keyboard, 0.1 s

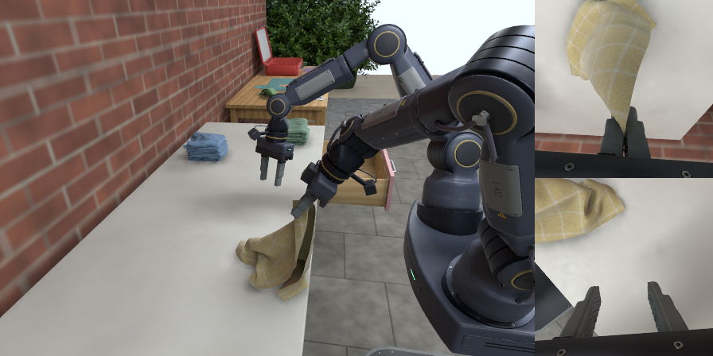R -3 486 939, -14 98 -15, -72 0 69, 50. L 57 426 663, -54 83 13, -24 0 -97, 2. Base. Camera 1457, -1 46 89, 100 3 0

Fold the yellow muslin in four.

R> a4 f1 i1 L> d9 f6 s5 l1
